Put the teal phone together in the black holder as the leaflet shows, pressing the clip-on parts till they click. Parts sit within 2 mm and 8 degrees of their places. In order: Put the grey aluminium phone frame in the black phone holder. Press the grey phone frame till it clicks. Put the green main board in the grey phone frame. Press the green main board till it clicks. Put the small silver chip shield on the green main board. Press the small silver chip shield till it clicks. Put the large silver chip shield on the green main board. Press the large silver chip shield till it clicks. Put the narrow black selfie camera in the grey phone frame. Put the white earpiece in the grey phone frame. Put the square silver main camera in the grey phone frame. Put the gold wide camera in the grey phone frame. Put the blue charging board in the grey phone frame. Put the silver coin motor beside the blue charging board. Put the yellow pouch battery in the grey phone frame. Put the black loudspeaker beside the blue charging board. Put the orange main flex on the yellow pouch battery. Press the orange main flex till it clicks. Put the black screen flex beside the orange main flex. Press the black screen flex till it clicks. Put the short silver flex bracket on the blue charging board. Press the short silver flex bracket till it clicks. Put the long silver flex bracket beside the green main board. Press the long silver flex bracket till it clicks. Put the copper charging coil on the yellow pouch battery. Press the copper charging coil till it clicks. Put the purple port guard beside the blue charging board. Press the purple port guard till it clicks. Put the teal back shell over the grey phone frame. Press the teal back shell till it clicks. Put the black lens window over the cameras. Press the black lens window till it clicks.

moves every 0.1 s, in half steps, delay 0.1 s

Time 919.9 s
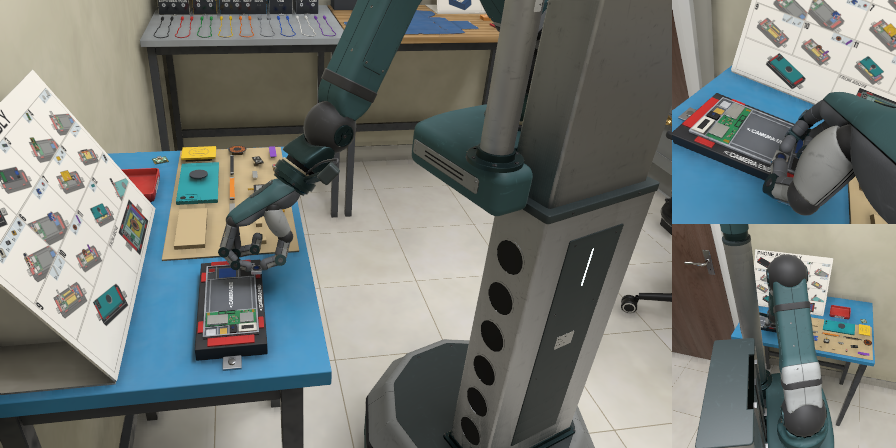C532 R476622418505591459401501489003t518533606i519558608m507543569e542503477

R499500504 B490499522
hold
R499500502
hold
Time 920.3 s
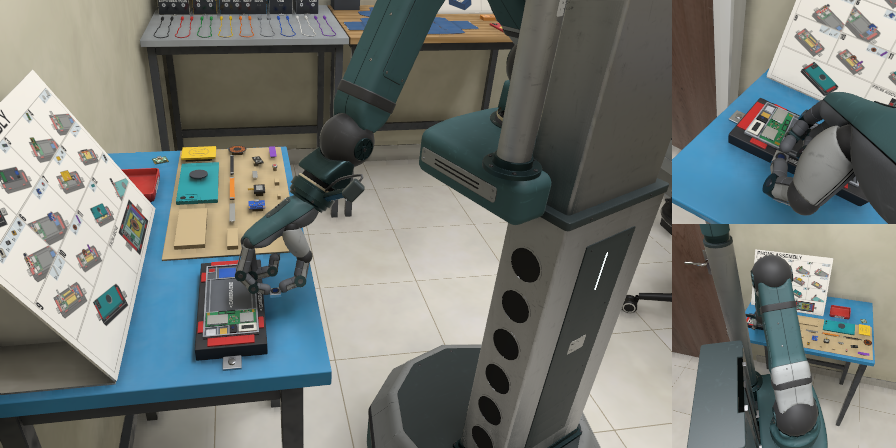C532 R482622409507591460401501484003t518533606i519558608m507543569e546503469

hold
R499500497
R483500486
R464498468
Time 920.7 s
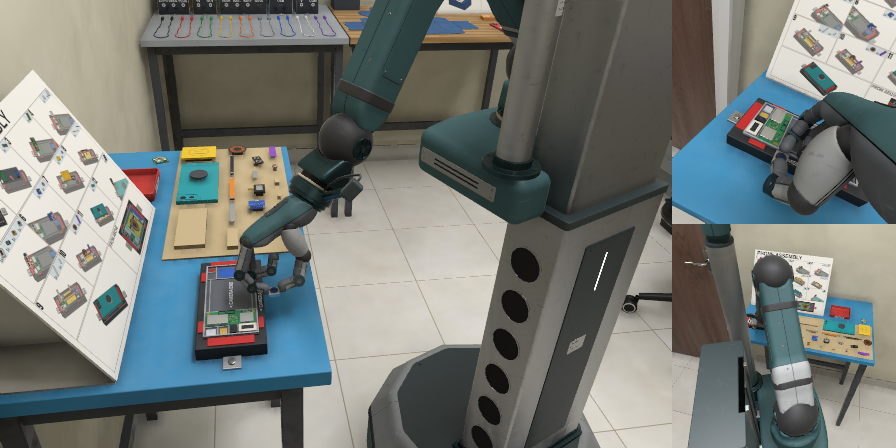C532 R481622409507591460401501484003t518533606i519558608m507543569e546503469

R441498446
R428500436
R431500439500498500500
R444498451
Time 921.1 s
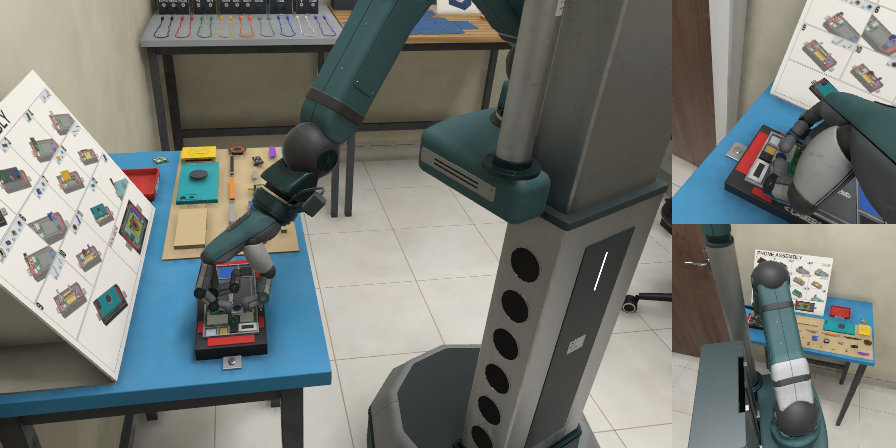C532 R469622398508591460401501484003t518533606i519558608m507543569e541510465

R467496473
hold
hold
hold
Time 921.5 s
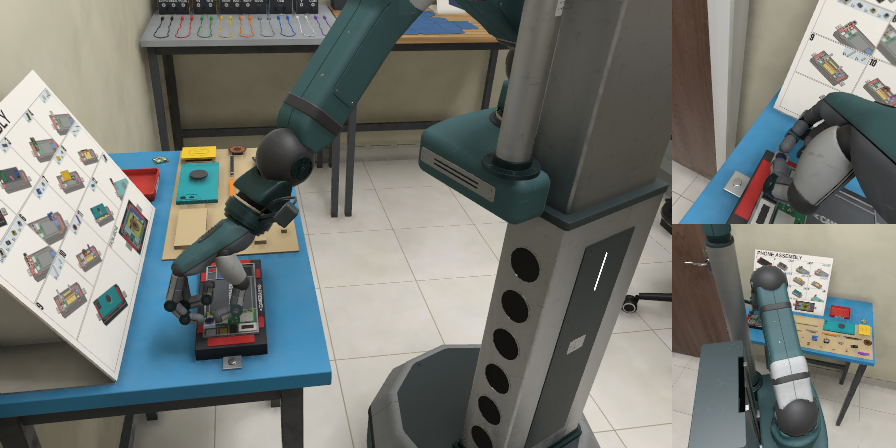C532 R463621393508591460401501483003t518533606i519558608m507543569e538515462

R498510508499502502500
R498520512
R499520510
R499512504
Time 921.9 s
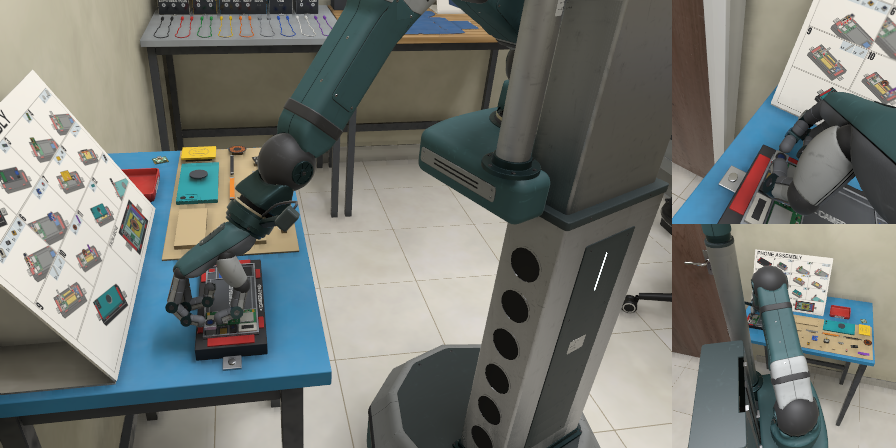C532 R463624394507591460401500484003t518533606i519558608m507543569e537516462

hold
hold
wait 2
R500502500
R500506500
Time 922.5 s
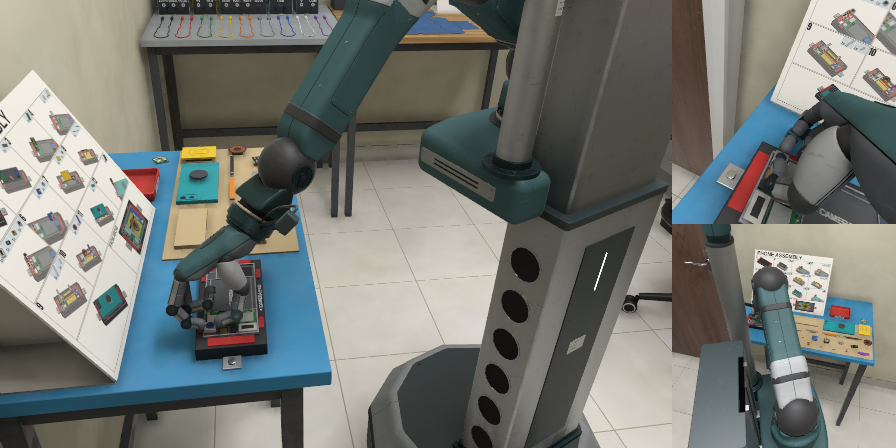C532 R462625394507591460401500484003t518533606i519558608m507543569e536517462

R502508501
R502506501
hold
hold
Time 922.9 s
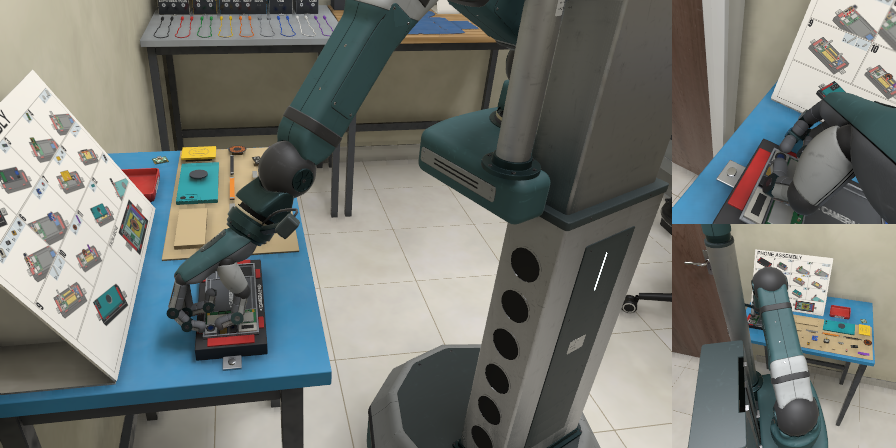C532 R463626394507591460401500484003t518533606i519558608m507543569e536517462

R501496498
R501492498
R501492498
hold
hold
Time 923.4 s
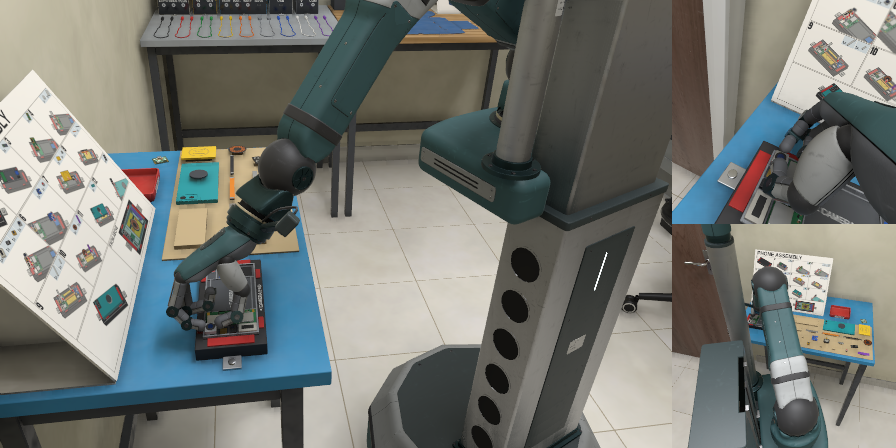C532 R463625394507591460401500484003t518533606i519558608m507543569e536517462

hold
R500502500
R502506501
hold
hold
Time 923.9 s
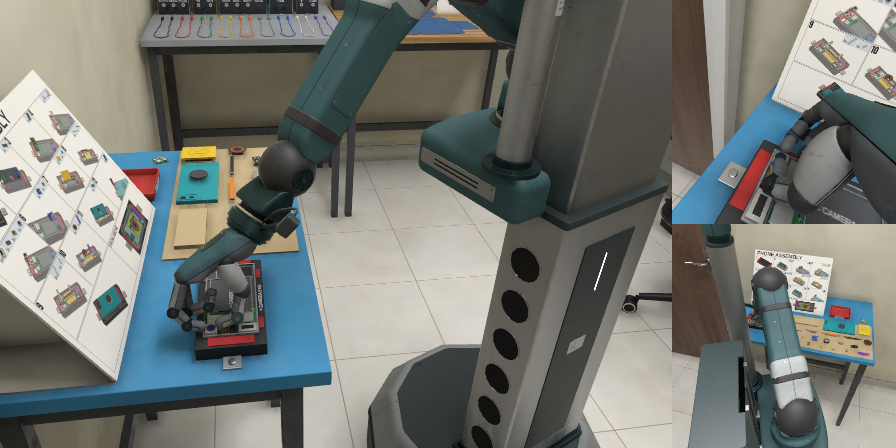C532 R463626394507591460401500484003t518533606i519558608m507543569e536517462

hold
Rt499501500i500498499
Rt499500500i500499500
Rt500498500i500502500
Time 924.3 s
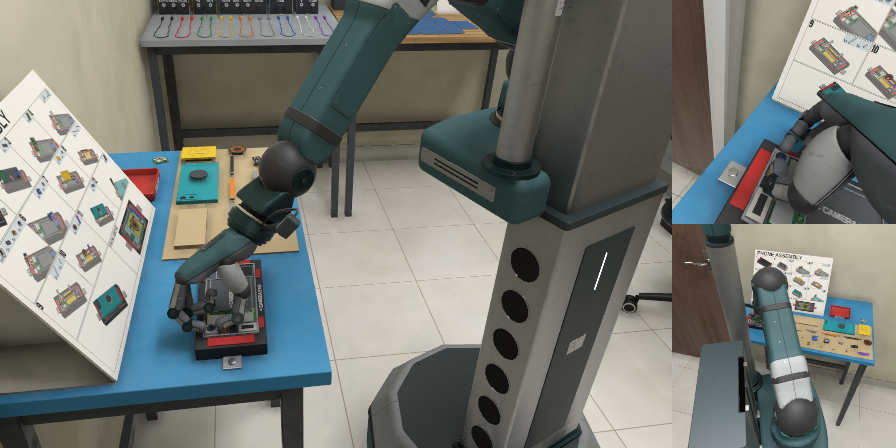C532 R463626394507591460401500484003t518533607i519558608m507543569e536517462

Rt500495501i500504500
Rt500496500i499506500m500500501
Rt500499500m500500503
Rm500500504
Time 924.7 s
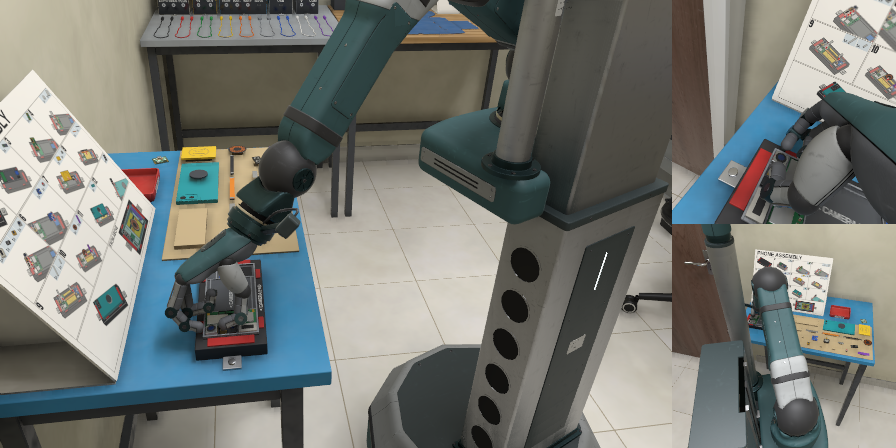C532 R463626394507591460401500484010t518528607i518563608m507543569e536517462

Rm500500504
hold
hold
R498500499
R496500499
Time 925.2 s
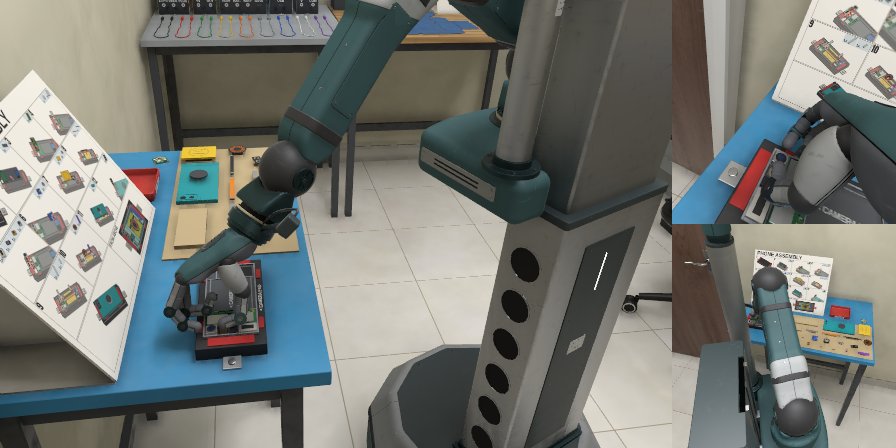C532 R463626394507591460401500484009t518529607i518564608m507543574e536517462

hold
R498500499
R498500499
R496500499
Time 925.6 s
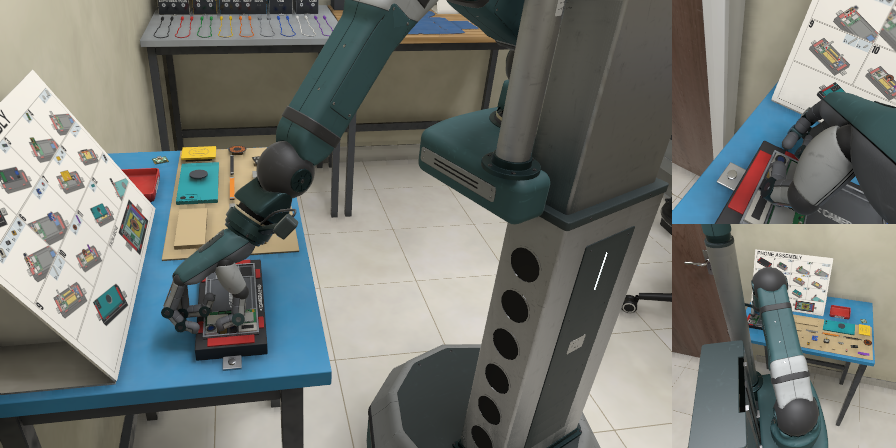C532 R462626394507591460401500484009t518529607i518564608m507543574e536518461

hold
hold
R502498501i500500499
R504494501
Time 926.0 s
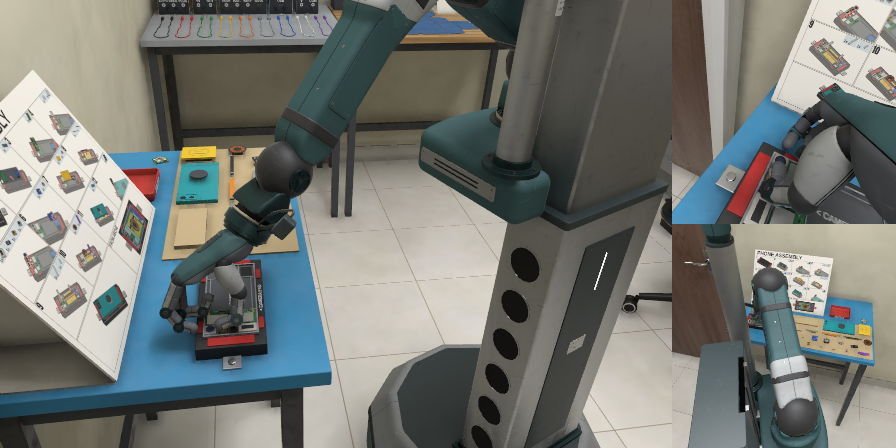C532 R462626394507591460401500484010t518529607i518564608m507543574e535518461

R504484501
R504476501
R502482501
R502494501
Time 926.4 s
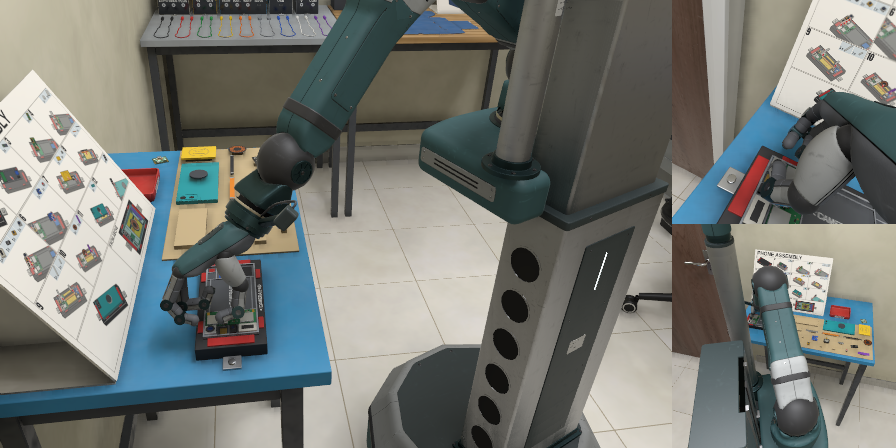C532 R462623394507591460401500484009t518529607i518564607m507543574e537516462

hold
hold
R500496500494506500500t500499500
R500496500485512500500
R501496503482516498500
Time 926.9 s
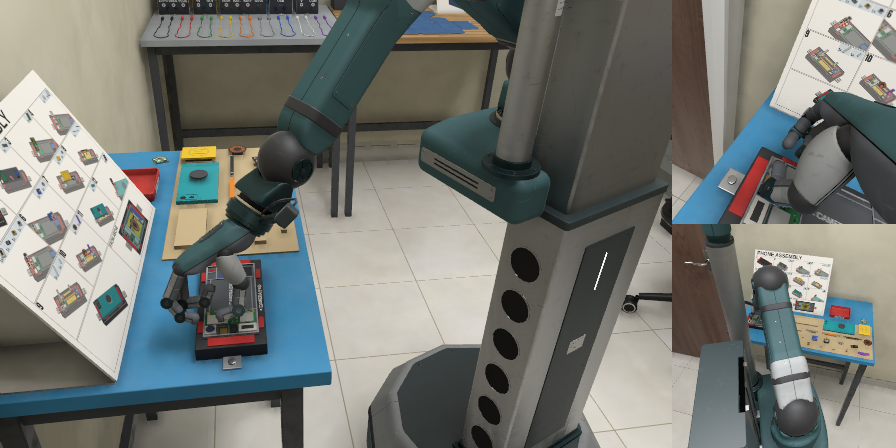C532 R462622394506591458401500485009t518529607i518564607m507543574e537515463

R501496503482516498500
R499496502488510498500
hold
R500500500
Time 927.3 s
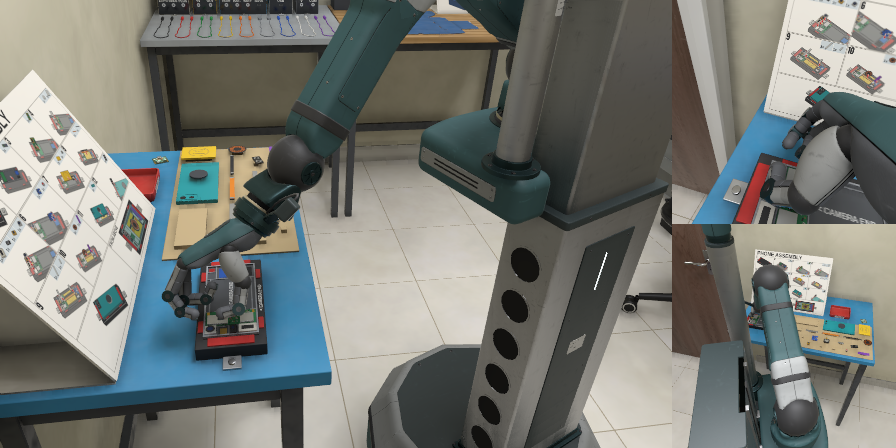C532 R462621394502585447400500495010t518529607i518564607m507543574e537515463

hold
B499500500
B496500497
B490500491
B483500483
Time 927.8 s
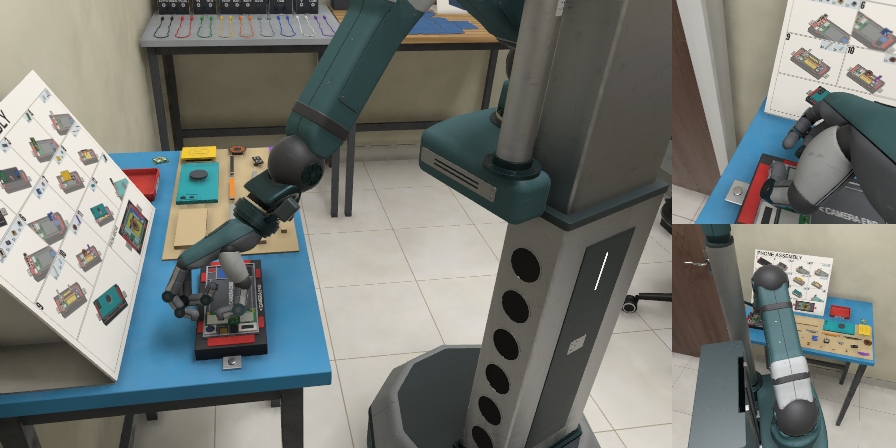C532 R463621393503585447400500495010t518529607i518564607m507543574e538515462

B476501473
B469501464
R499500502 B463502458
B457503453
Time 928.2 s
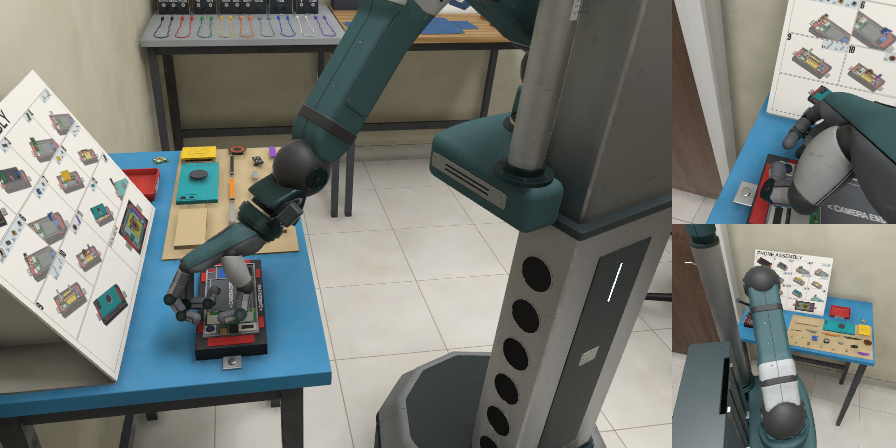C532 R463621392500585447400500500010t518529607i518564607m507543574e541515457

R499500502 B451503448
B445504446
B440505442
B436505440
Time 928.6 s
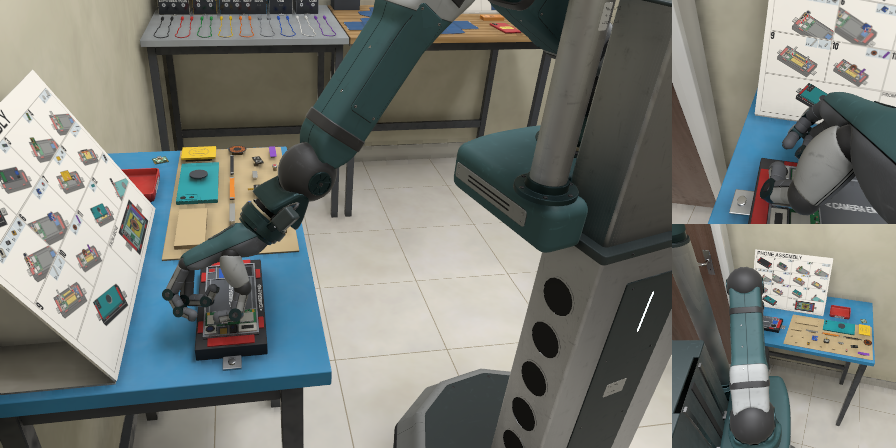C532 R461621393493585447401500513010t518529607i518564607m507543574e547515448

B433506439
R500500500 B430506437
B428506437
B426506438
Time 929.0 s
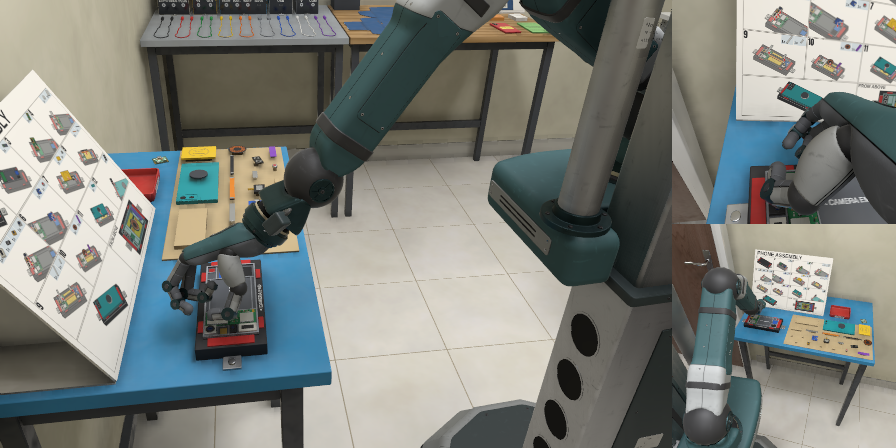C532 R459621395484585450405500531010t518529607i518564607m507543574e554515433

B425506438
B425506438
B426506439
B427506440
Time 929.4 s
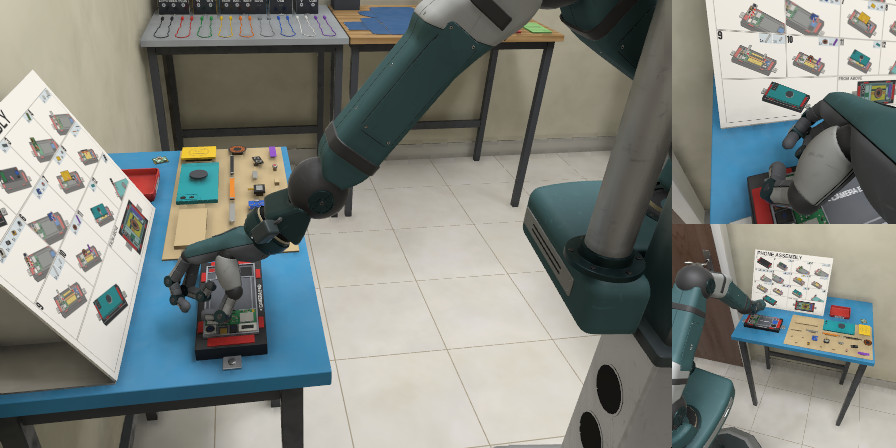C532 R458621396474585454413500549010t518529607i518564607m507543574e558515415

B429505443
B432505445
B436504447
B440504450
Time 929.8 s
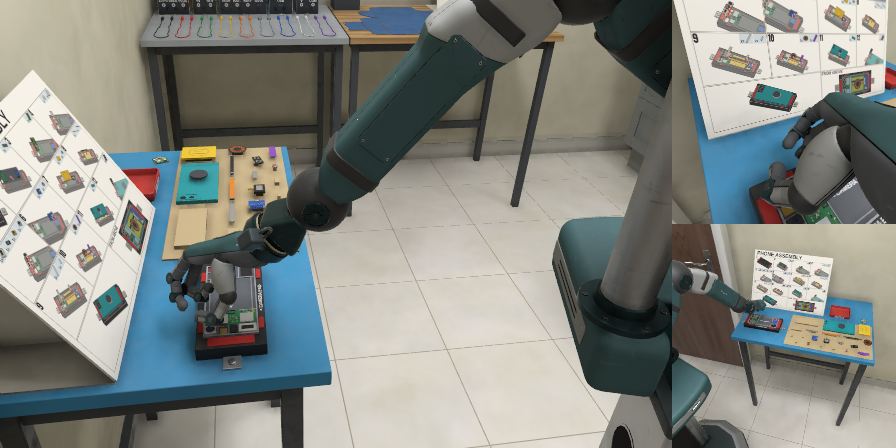C532 R456621396466585459423500564010t518529607i518564607m507543574e558515397

B444504455
B449503459
R500500500 B455502466
B461502471
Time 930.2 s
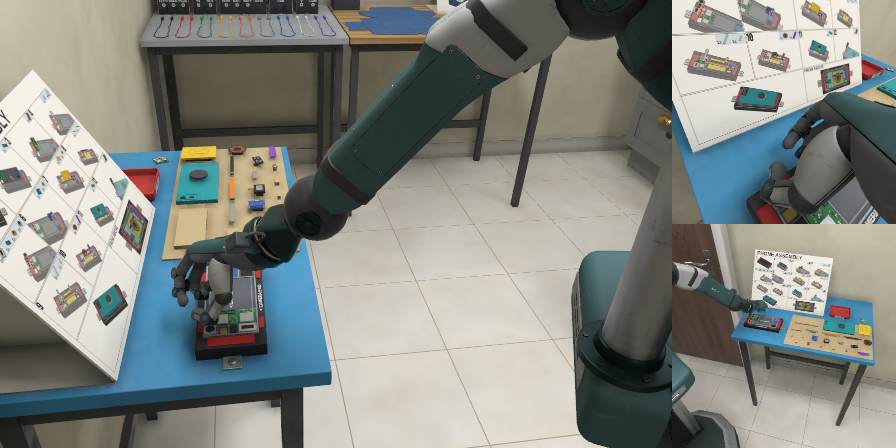C532 R455621397460585465434500575010t518529607i518564607m507543574e556515383

B467502476
R500498500 B473501482
R501498498 B480501490
B488501495
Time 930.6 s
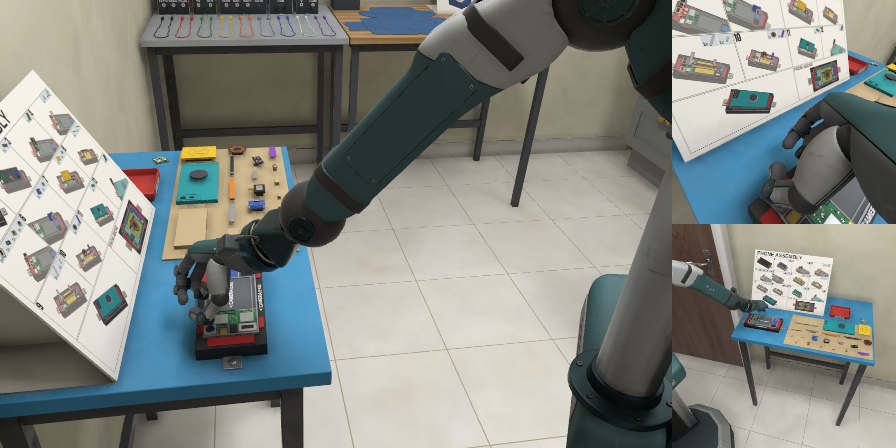C532 R454621398457585469440500580010t518529607i518564607m507543574e554515374

B495501499
hold
R500500500
hold
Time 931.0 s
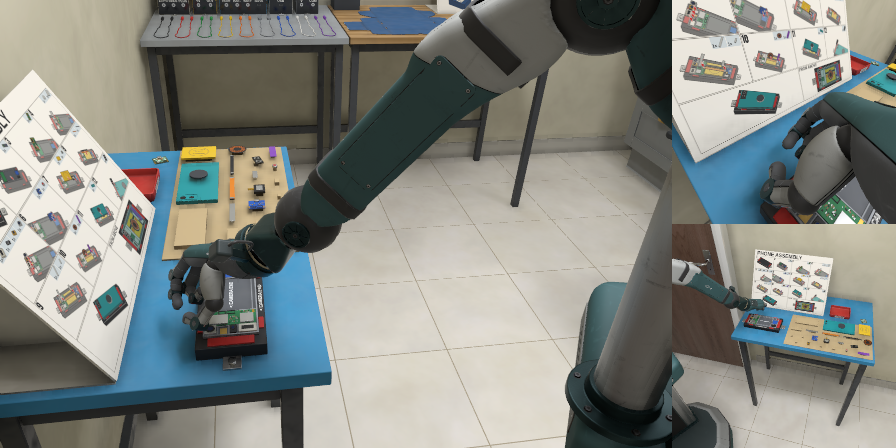C532 R453621395457585469441500581010t518529607i518564607m507543574e553514371

hold
R509500519500504500500 B500500500
R518500543500508500500
R526498571500512500500
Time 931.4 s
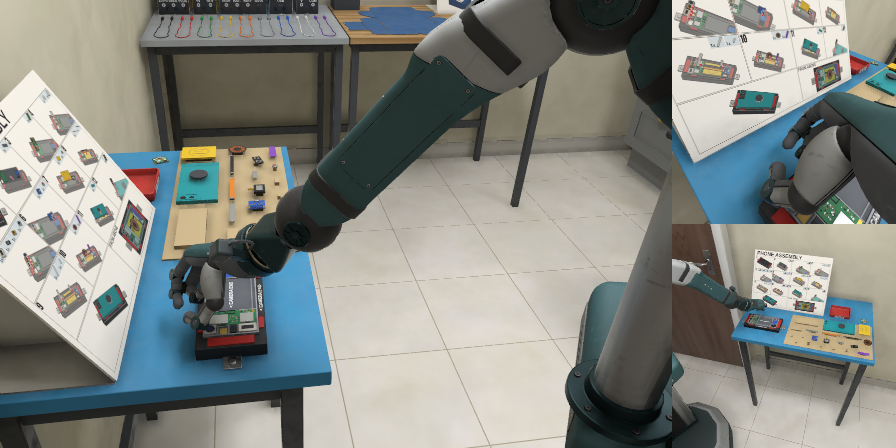C532 R454621397457585469442500581010t518529607i518564607m507543574e553514372

R534500592500516500500
R540500607500520500500
R544500614500522500500
R545500619500522500500
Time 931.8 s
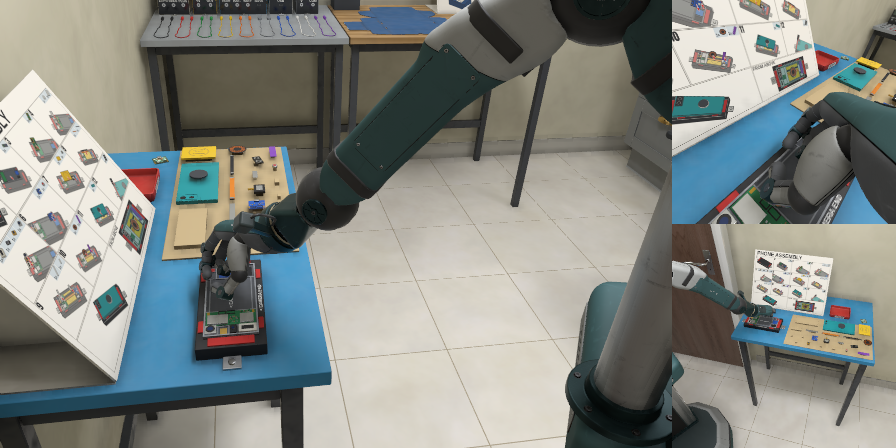C532 R460621415454585474451500587010t518529607i518564607m507543574e556514379

R546500621500520500500
R546500621502520501500
R546500621500520500500
R546498621500520500500
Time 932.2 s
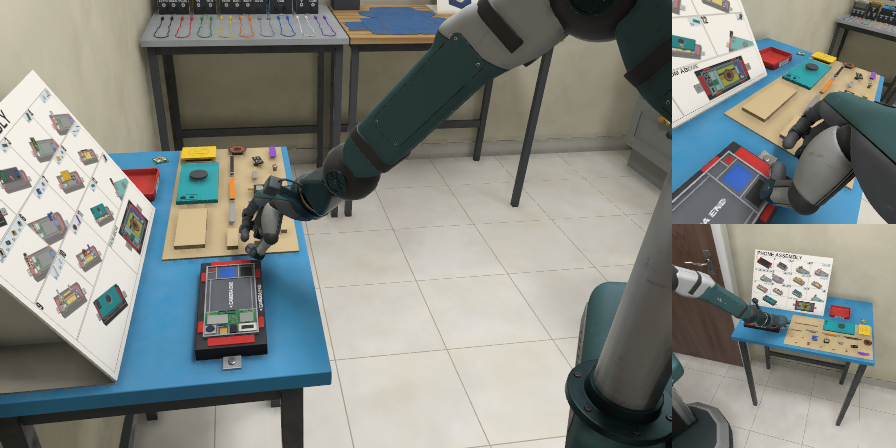C532 R470621439450585481465500594010t518529607i518564607m507543574e560516388

R548500622500520500500
R547500619502518501500
R544500614502518501500
R537498595500514500500
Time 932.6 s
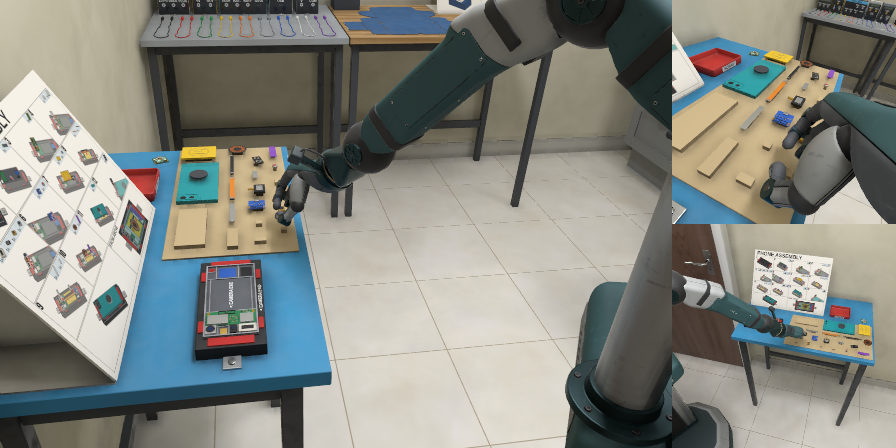C532 R479622464448585489479500598010t518529607i518564607m507543574e564520398

R532500573500512500500
R519498541
R510500516
hold
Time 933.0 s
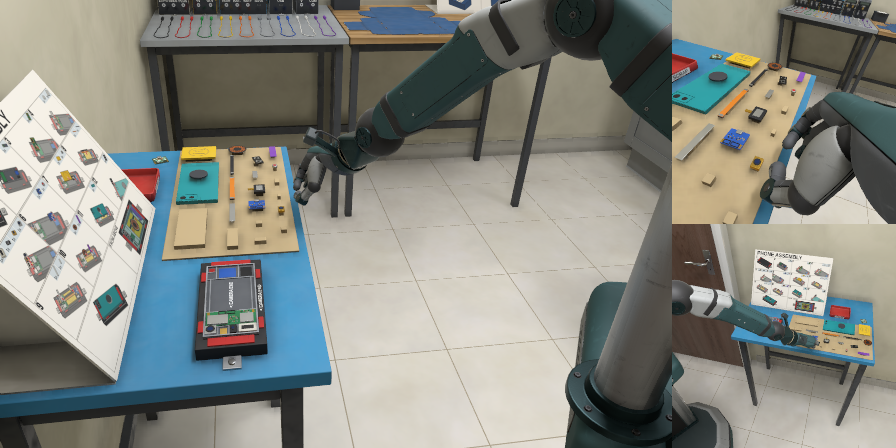C532 R485622480447585493487500599010t518529607i518564607m507543574e566524404

hold
R488508498500498500500
R472516496500496500500
R466528494500494500500
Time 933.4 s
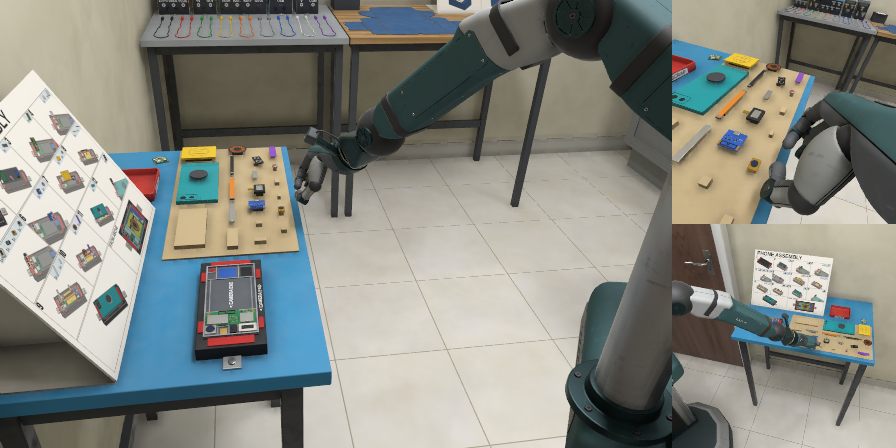C532 R484622480447585493487500599010t518529607i518564607m507543574e566525404

R470532495
R482526497500498500500
R494516500
R500508500
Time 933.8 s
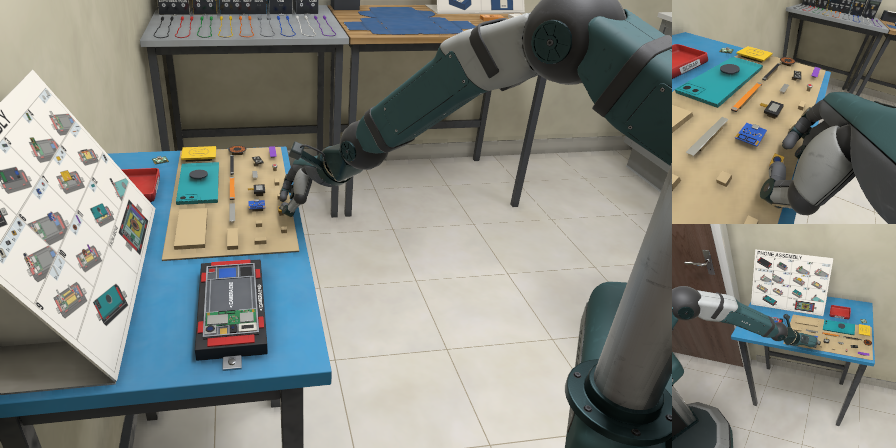C532 R478628479448585491484500599010t518529607i518564607m507543574e562532405

hold
hold
Rt499505500i500495501
hold
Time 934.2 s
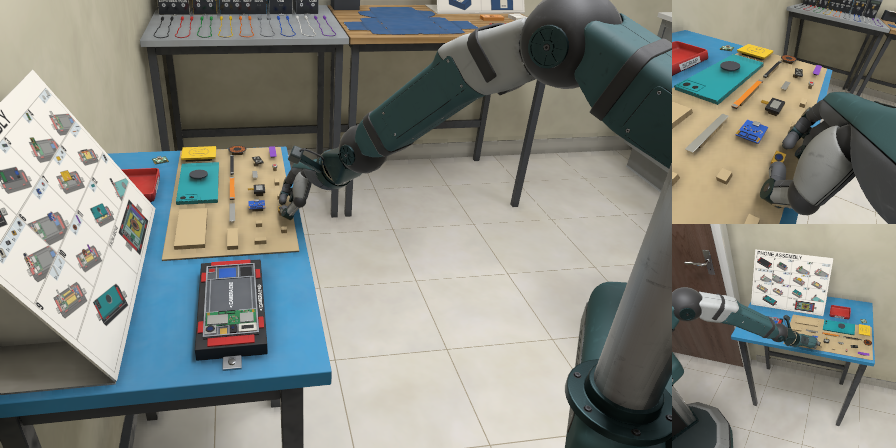C532 R478629479448585491484500599010t518529607i518564608m507543574e562532406

Rt500505500i501495500
Ri501494500
Ri501494500
Rt500498499i500498499
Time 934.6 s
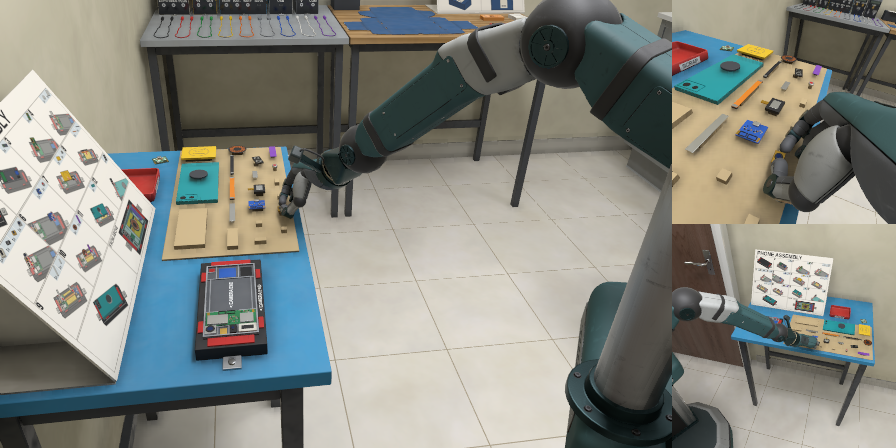C532 R478629479448585492484500599003t517533607i518559609m507543574e562532406

Rt500500498i500499497m500500498
Rt500503498i500497498m500500497
Rt500504499m500500497
Rm500500497
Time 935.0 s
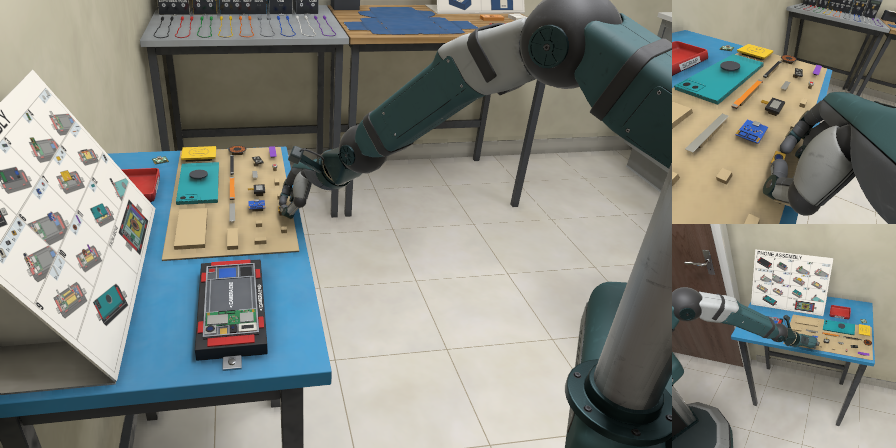C532 R478629479448585491484500599003t517532607i518558608m507543571e562532406

hold
R500496500i501496498m500500498
R500484500
R503470497
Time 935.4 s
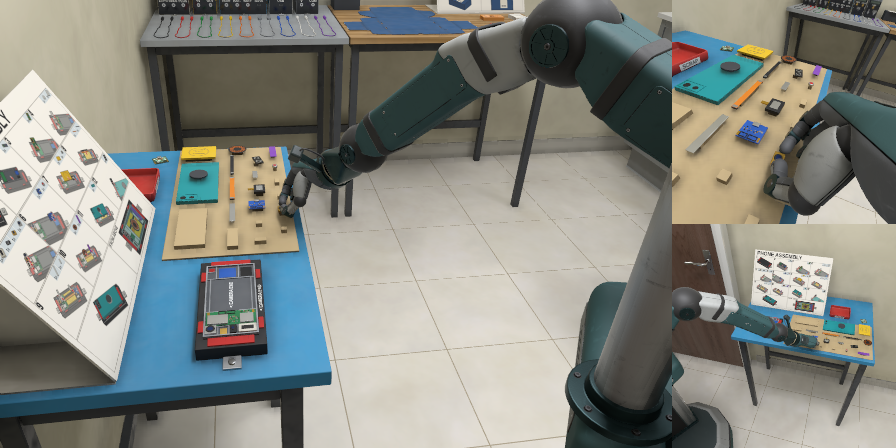C532 R478628479448585491484500599003t517533607i518558609m507543569e562532406

R521466479
R538470464
R543478461
R538488466
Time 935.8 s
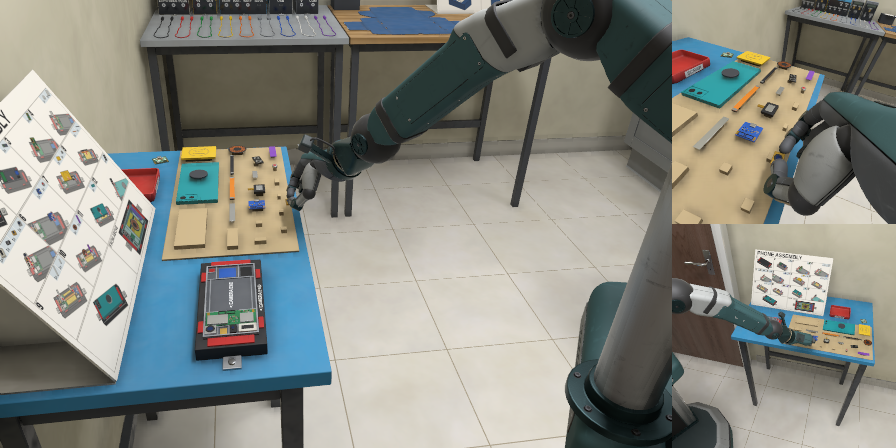C532 R484622474448585492484500599003t517533607i519558609m507543568e565524403

R521496479
R507500492
hold
hold
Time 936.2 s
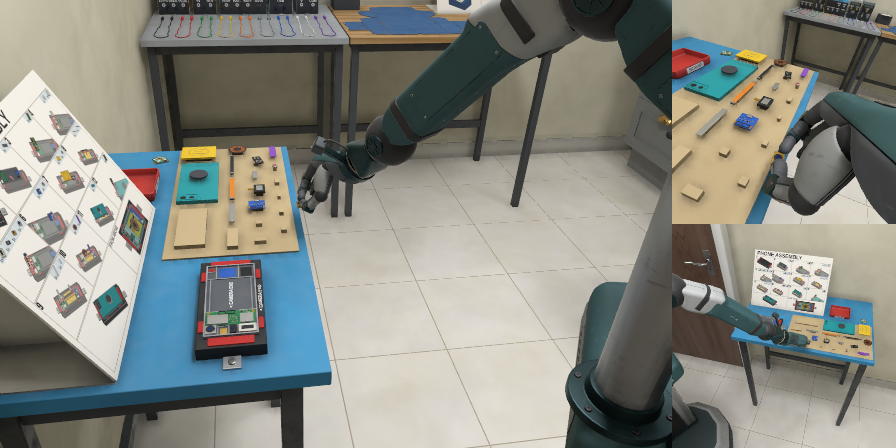C532 R488621471448585492484500599003t517533607i519558609m507543568e568519400

B499500501
B492500510
B480500527
R497498495 B466499546
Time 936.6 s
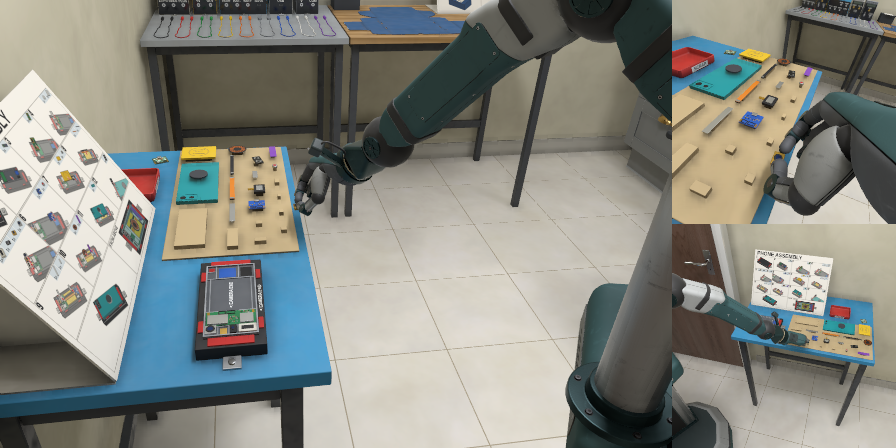C532 R485621467448585491483500599003t517533607i519558609m507543568e567519399

R495498494 B456497561
R499498497 B452497567
R501498498 B454497562
B461498553
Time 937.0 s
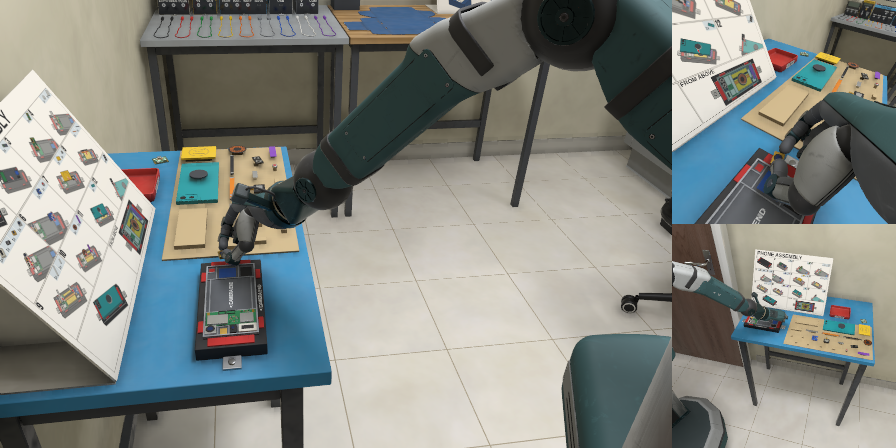C532 R458621426450585482466500594003t517533607i519558609m507543568e551519376

B471498539
R501500503 B485499520
R503500505 B491499501
R504502508 B484499488
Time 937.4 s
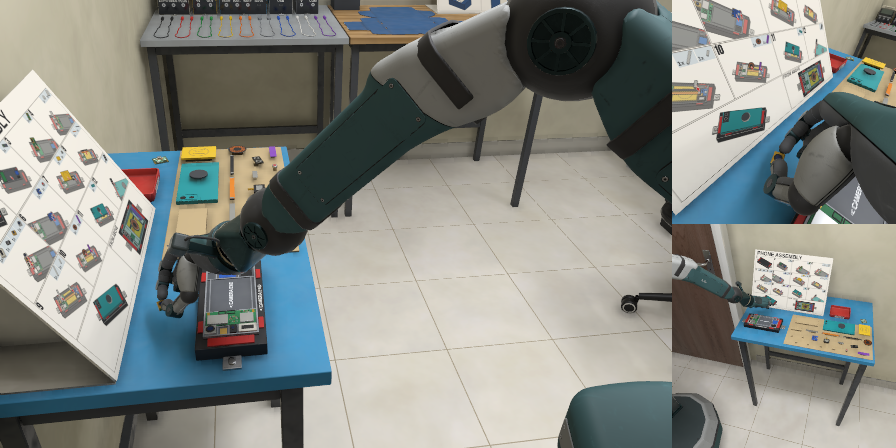C532 R446621401452585478457500590003t517533607i519558609m507543568e543519357

B470500481
B456500475
R501498498 B447501471
B441501467
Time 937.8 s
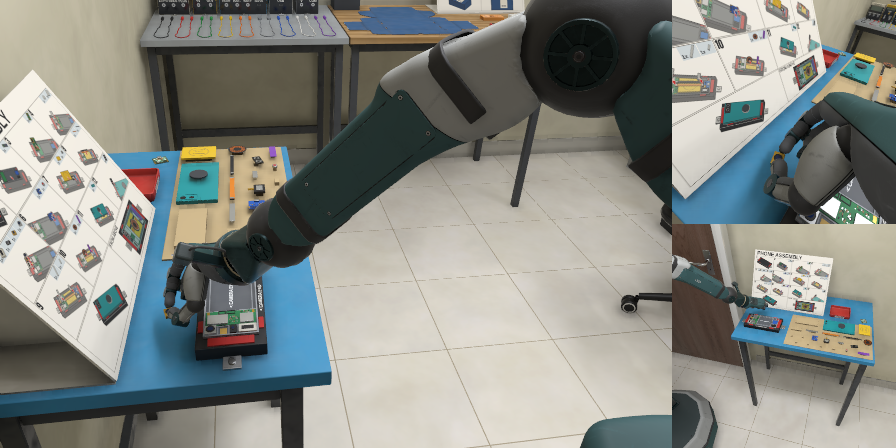C532 R450621396451585480462500593003t517533607i519558609m507543568e543519348

B437502465
R500498500 B438502465
B441501468
B449501474
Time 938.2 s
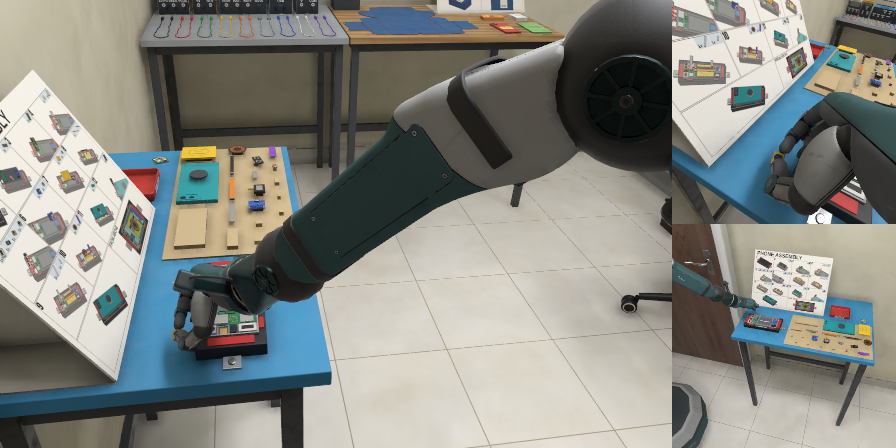C532 R455621386449585486472500596003t517533607i519558609m507543568e543519328

R500500500 B459501477
B472500483
R500502500 B486500493
hold
